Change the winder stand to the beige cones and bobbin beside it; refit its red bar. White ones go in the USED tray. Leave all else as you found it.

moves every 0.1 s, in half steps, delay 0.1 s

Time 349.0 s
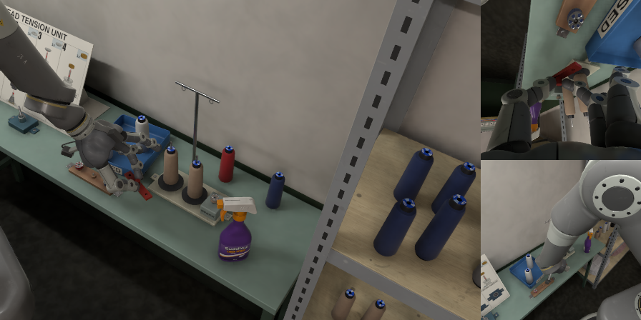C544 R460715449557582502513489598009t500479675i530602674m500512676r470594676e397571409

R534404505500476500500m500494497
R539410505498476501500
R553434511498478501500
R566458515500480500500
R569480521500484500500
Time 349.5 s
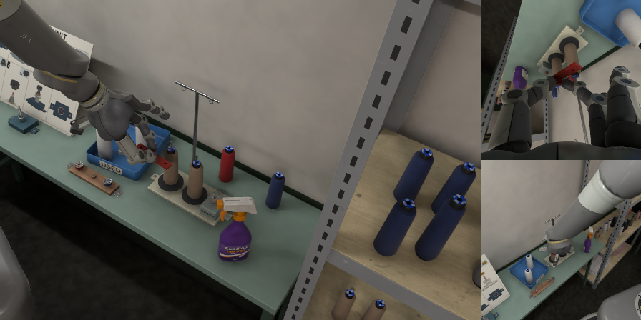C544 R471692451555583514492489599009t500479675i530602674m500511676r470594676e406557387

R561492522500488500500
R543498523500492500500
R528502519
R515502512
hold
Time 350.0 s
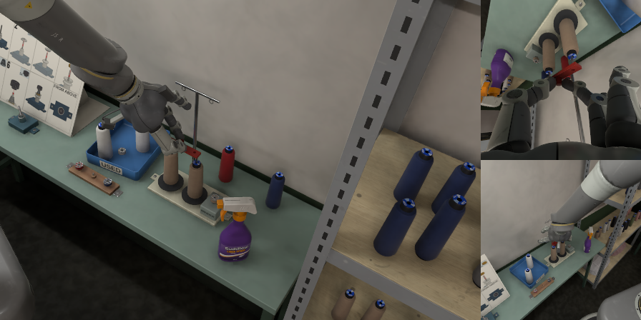C544 R485689457553583519482490598009t500479675i530602674m500511676r470594676e412558389

hold
R498498501
hold
hold
hold
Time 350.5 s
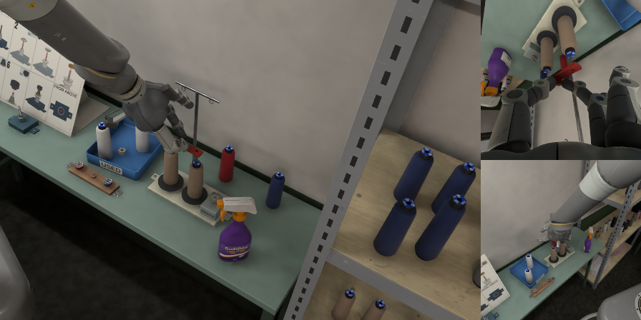C544 R486689458553583519482489598009t500479675i530602674m500511676r470594676e412559389

R503504501497500499500
R504510503496500500500
R504510503
R501508502
R499506498
R500506500
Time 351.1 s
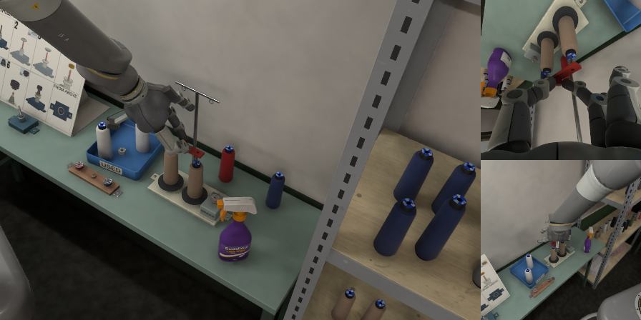C544 R486691458553583517482491598009t500479675i530602674m500511676r470594676e413560392

R502506499
hold
hold
R500502500
R500500500
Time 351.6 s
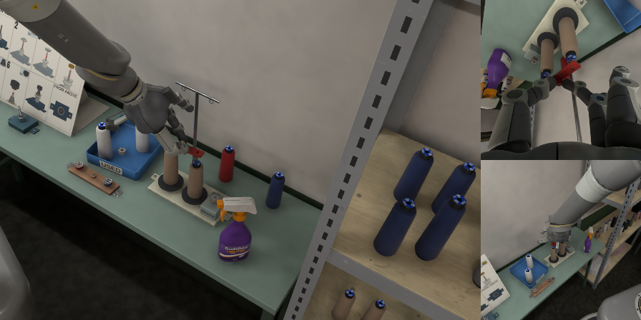C544 R486692458553583517482492598009t500479675i530602674m500512676r470594676e412560392

R500498500500502500500
R500498500500504500500
R499500498500504500500
R499502498501504502500
R501504497502504504500
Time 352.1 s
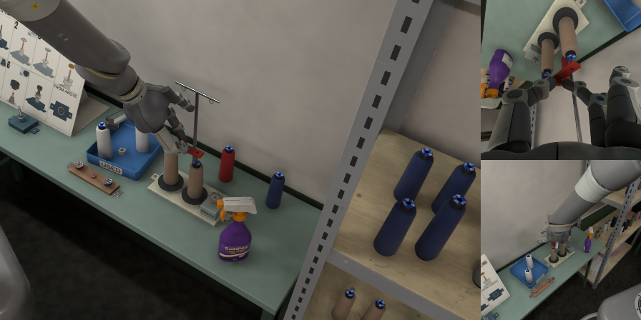C544 R486692458554583516484492598009t500479675i530602674m500512676r470594676e412560392

R502504499502502504500
R503504501503500505500
R502504499
hold
R498502501499500503500t500503500i500506496m500495499r500501500
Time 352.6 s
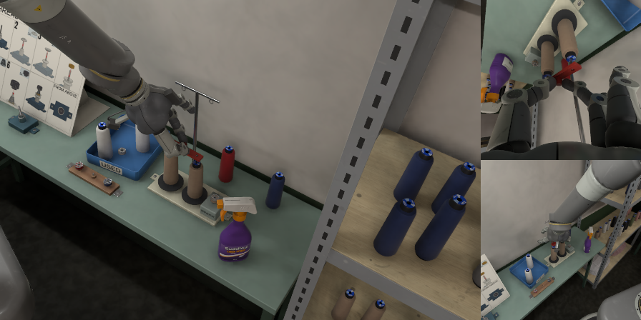C544 R486693458551585516486489598009t500479675i530602674m500511676r470594676e414560392

Ri500507495r500502499
R502500499500500500500r500503499
Rt500502500i500509494m500498500r500505497
Ri500511493m500499500r500509496
Ri500511492r500509495
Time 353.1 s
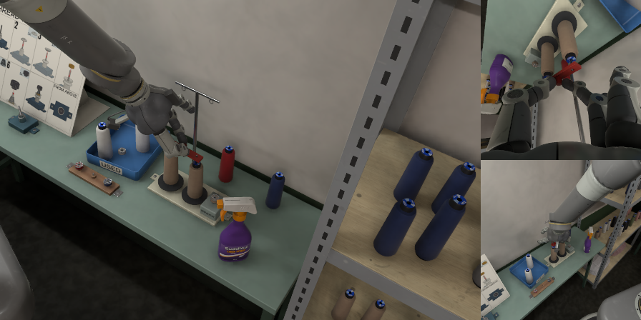C544 R486693458550585516486490598010t500479676i530604673m500512677r470598675e414560392

R500508500497500499500t500503499m500497499r500508496
R498514501495500498500
R499518503495500498500i500506495r500504498
R501516502
R500508500
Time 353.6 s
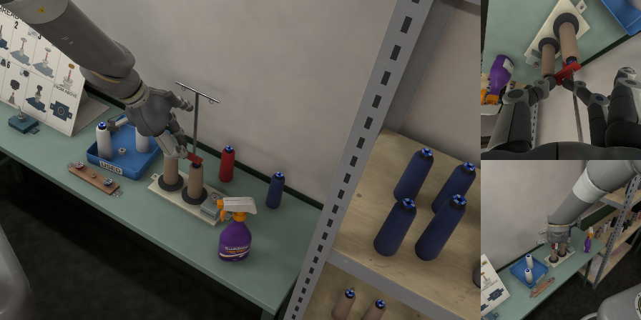C544 R486696458551585514486493599010t500479676i530609669m500512677r470609669e414562395

hold
hold
R500502500
Ri500505496m500498499
Rt500501500i500502499m500499500
Rt500499500i500501500m500501500
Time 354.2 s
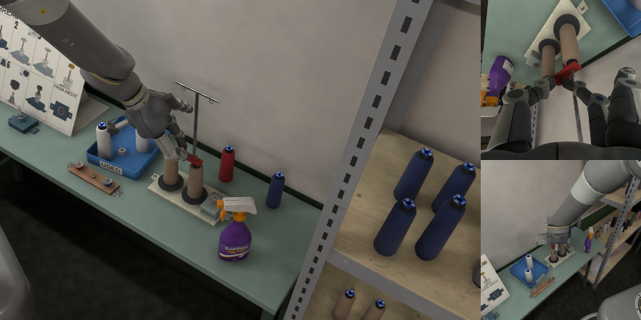C544 R486697458551585514486493599010t500479676i530610669m500512677r470610668e414562396

Rt500497500m500502500
Rt500496500m500504500
Rt500495500m500505500
Ri500508494m500508501r500507495
Rt500498500i500507495m500507501r500510492
Rm500506501r500511491
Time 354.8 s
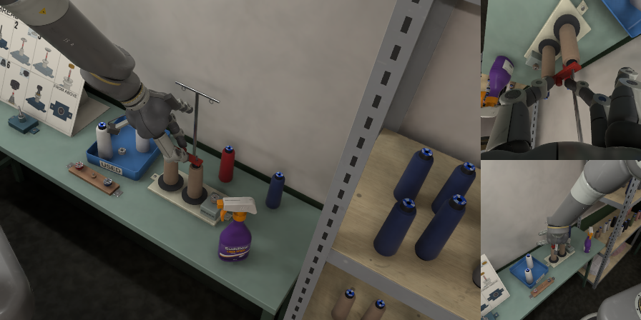C544 R486697458551585514486493599021t500474676i530610669m500518677r470612667e414562396

Ri500506495r500508493
Ri500505495r500505496
Ri500505496r500503498
Ri500505495
Ri500505496
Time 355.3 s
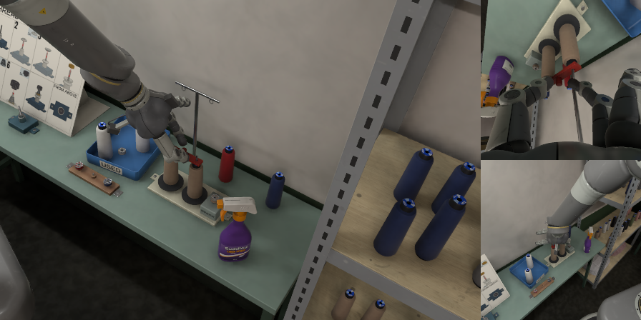C544 R486697458551585514486493599027t500474676i530616664m500524678r470624657e414562396

Ri500505496
R497496499t500496500i500508493m500504500
R484480495t500488500i500505496m500513500
R467460488t500480500m500520500
R452444468t500483500m500517500
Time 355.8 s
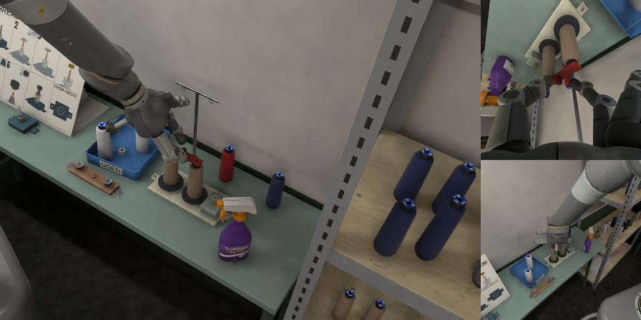C544 R484695457551585514486493599035t500470676i530624658m500528678r470624657e413561394

R447438449
R452446433
R461460425t500497500m500502500
R472472438
R482480457
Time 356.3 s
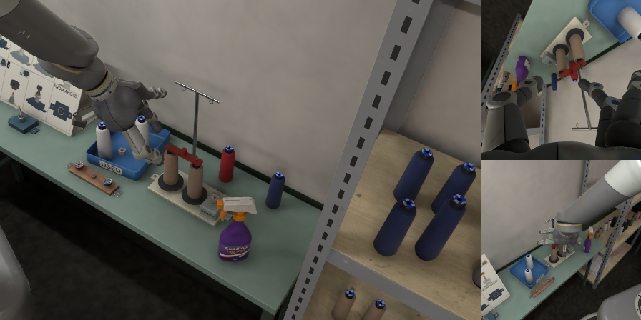C544 R472681443551585514485492599068t500453676i530624657m500545678r470624657e408552370

R491490478
hold
hold
hold
hold
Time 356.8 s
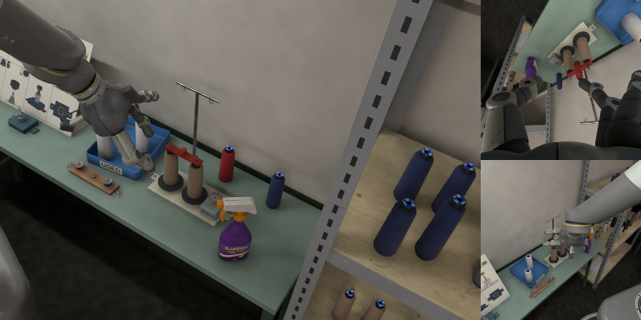C544 R469678437551585514486493599069t500453676i530624657m500545678r470624657e408551362

hold
hold
hold
hold
hold
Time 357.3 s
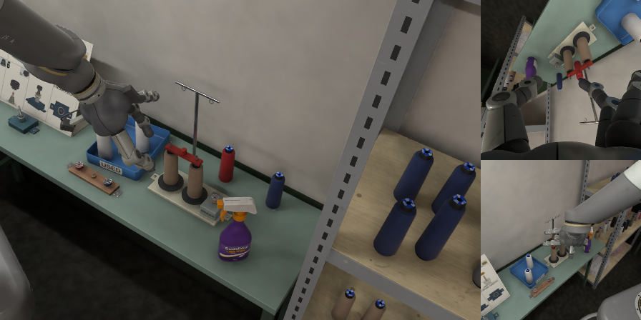C544 R469678437551585514486493599069t500453676i530624657m500545678r470624657e408551362

hold
hold
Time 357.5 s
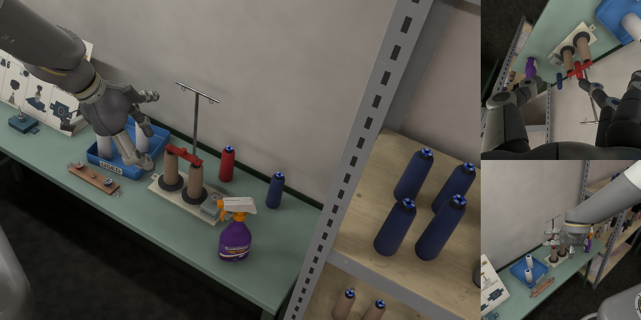C544 R469678437551585514486493599069t500453676i530624657m500545678r470624657e408551362

hold
hold
hold
hold
hold
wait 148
done
